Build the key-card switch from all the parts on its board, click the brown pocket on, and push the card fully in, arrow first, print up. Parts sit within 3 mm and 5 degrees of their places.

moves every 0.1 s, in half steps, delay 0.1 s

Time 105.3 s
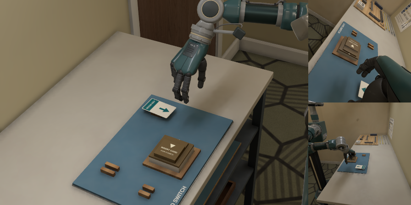C539 R512703509500600499435499424060t515509625i523584626m506585625r490540566l478539559e604651511

R439510519499490502500
R425508523499488504500
R415512523499488504500
R420522522499490502500
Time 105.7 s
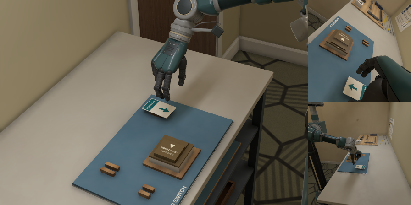C539 R499704516499600499439499421060t515509625i523584626m506585625r490540566l478539559e583628512

R435526518499492502500
R458522509
R479514503
R494506498
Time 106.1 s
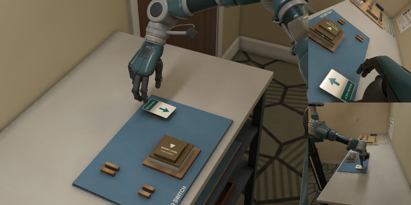C539 R485709520499600498444498417060t515509625i523584626m506585625r490540566l478539559e563629511

hold
hold
hold
hold
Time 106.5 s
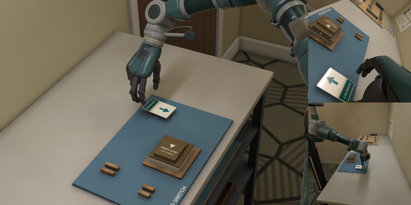C539 R484710520498600498444498417060t515509625i523584626m506585625r490540566l478539559e562629511

R502496499
R505494503
R511488511502502501500
R518482519504504499500
R524476525506504500500
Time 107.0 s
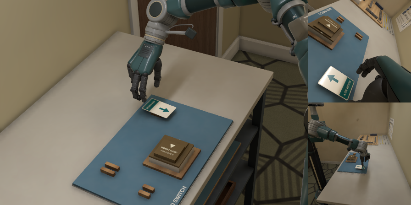C539 R485709522498600499443498418060t515509625i523584626m506585625r490540566l478539559e563629511

R531472531506504500500
R536466537506506502500e528488503
R542464543506508502500
R548464544506510502500
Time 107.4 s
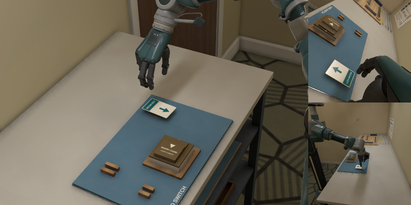C539 R491703530498600503440501420060t515509625i523584626m506585625r490540566l478539559e569627511

R556466546504510499500
R560468545504510499500
R563470544504512499500
R566476541502512501500e554512500
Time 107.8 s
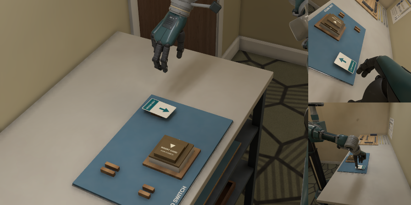C539 R503697540498600506434503425060t515509625i523584626m506585625r490540566l478539559e580627512

R567482535502512501500e552514500
R567492528500512500500
R563500521498510499500
R558508516496510499500
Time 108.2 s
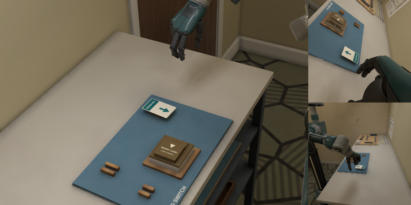C539 R516694548498600507428503431060t515509625i523584626m506585625r490540566l478539559e593631512

R548516507494508498500e534548499
R538522498492506500500e526548497
R527528491492504500500
R515530483492502500500
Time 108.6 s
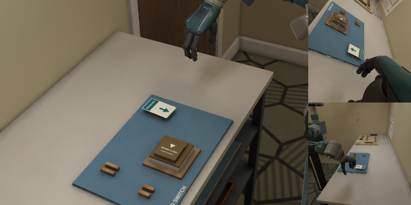C539 R525698549498600502424499435060t515509625i523584626m506585625r490540566l478539559e601641512

R502532476492500500500
R489530470492496500500
R476526467494494500500
R464522463496494501500
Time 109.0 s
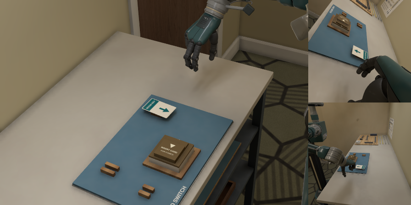C539 R524705545498600496425496434060t515509625i523584626m506585625r490540566l478539559e600641512

R457518461496492501500
R448510461496490501500
R443504460498488501500
R441496459499488502500
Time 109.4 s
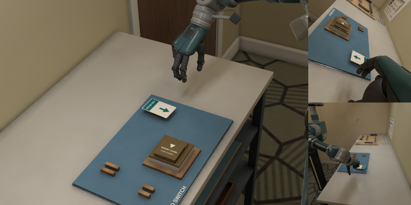C539 R514709538498600492429494430060t515509625i523584626m506585625r490540566l478539559e589633513

R441490459502488501500
R442484462504488501500e451490497
R444480462504488501500
R449478466504490501500
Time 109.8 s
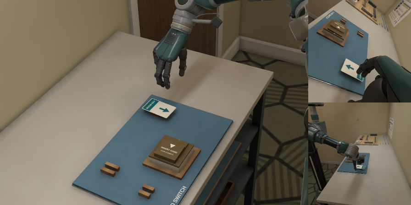C539 R501707530499600494436495424060t515509625i523584626m506585625r490540566l478539559e578629513

R453476469506492502500
R460476473506492502500
R467478477506492502500
R472480480504494499500e480502497
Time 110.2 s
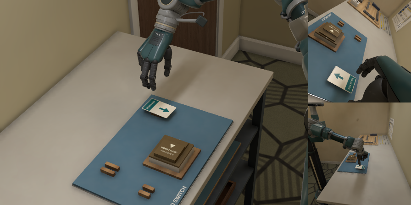C539 R491702525499600498441497419060t515509625i523584626m506585625r490540566l478539559e570625511

R479484484504496501500
R486488490
R494492492502498501500
hold
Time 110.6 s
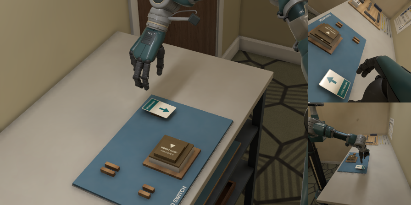C539 R487699522498600500443499418060t515509625i523584626m506585625r490540566l478539559e568625511

hold
hold
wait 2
R502498494
R500500492
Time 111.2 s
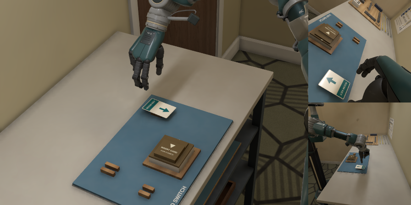C539 R487699522499600500443499417060t515509625i523584626m506585625r490540566l478539559e567625510

R498500491
hold
hold
R503498497
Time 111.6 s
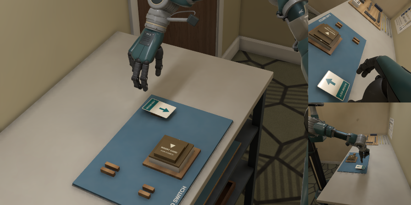C539 R486700521499600500444499417060t515509625i523584626m506585625r490540566l478539559e567624510

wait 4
R503498497
R508496500500502500500
R515492506
R525486515502504499500
R534480520504506499500
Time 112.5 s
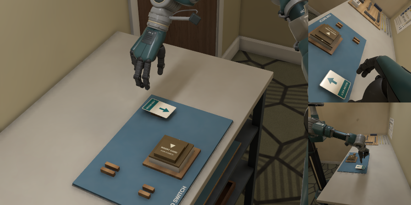C539 R488699523499600500443499418060t515509625i523584626m506585625r490540566l478539559e568624511

R546478523505508497500
R553480527503508497500
R559482526501510496500
R562486525501510496500
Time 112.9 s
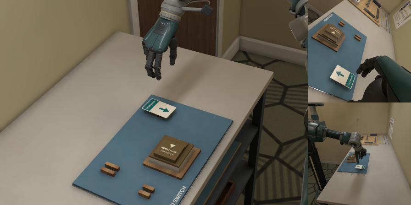C539 R498695528501600502438502422060t515509625i523584626m506585625r490540566l478539559e577624512

R565490520501512496500
R563496513499510498500
R559504505499510498500
R551512497497508497500
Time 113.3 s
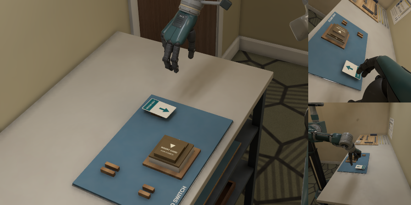C539 R511694533502600502432503427060t515509625i523584626m506585625r490540566l478539559e591630512

R540516488497508497500e544554497
R528520481496506499500
R514522473496502501500
R503526468496500501500
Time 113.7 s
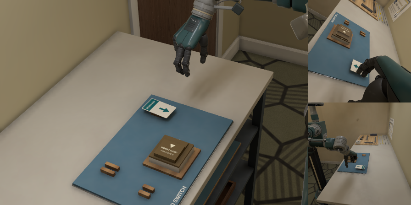C539 R517698530503600499428501430060t515509625i523584626m506585625r490540566l478539559e601642512

R491522464
R480516459498498501500
R472510457499496502500
R466506458501496502500
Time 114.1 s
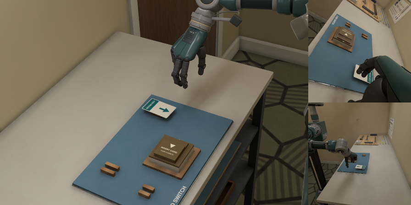C539 R514702523503600496429499429060t515509625i523584626m506585625r490540566l478539559e602645512

R463504459501494504500
R465500461501494504500
R468496466501496504500
R473492470503496505500
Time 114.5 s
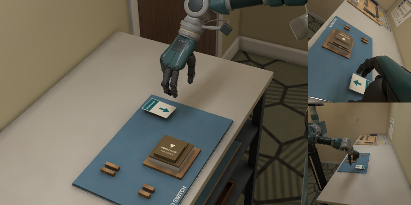C539 R507703515501600498432499427060t515509625i523584626m506585625r490540566l478539559e595632512

R480492476
R486494484501498502500
R492496490
hold
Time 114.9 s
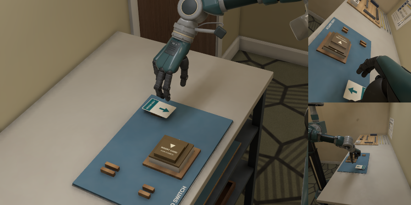C539 R502702512499600499434499425060t515509625i523584626m506585625r490540566l478539559e591629512

hold
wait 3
R502498499
hold
R502498499
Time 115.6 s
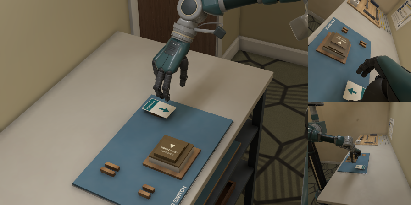C539 R502702512499600499434498425060t515509625i523584626m506585625r490540566l478539559e591629512

R502498499
hold
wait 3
R514498495502502501500
R524498494503506503500
